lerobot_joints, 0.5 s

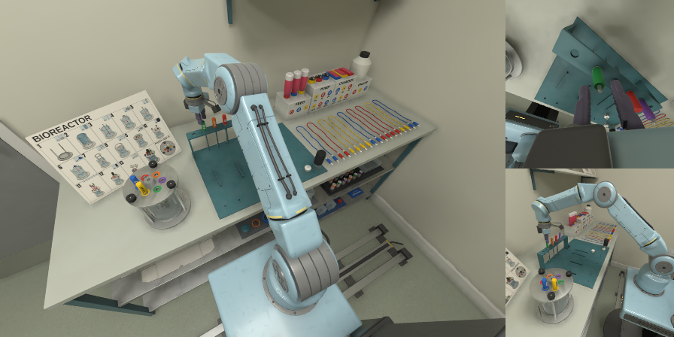R joints 3 49 15 65 -35 80 -62, 700 45 200, 0 0 -100, 77 -64 0, 28. Torso joints 528. Base. Camera 8 151 710, 56 -28 -78, -45 -90 0
{"j1.pos": 3.2, "j2.pos": 48.8, "j3.pos": 14.8, "j4.pos": 64.9, "j5.pos": -34.8, "j6.pos": 79.9, "j7.pos": -61.5, "grip.pos": 40, "t1.pos": 528.5, "forward.pos": 0.0, "left.pos": 0.0, "turn_left.pos": 0.0}

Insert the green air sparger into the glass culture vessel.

{"j1.pos": 3.4, "j2.pos": 50.8, "j3.pos": 14.8, "j4.pos": 65.4, "j5.pos": -34.2, "j6.pos": 76.7, "j7.pos": -60.3, "grip.pos": 40, "t1.pos": 528.5, "forward.pos": 0.1, "left.pos": 0.1, "turn_left.pos": 0.0}
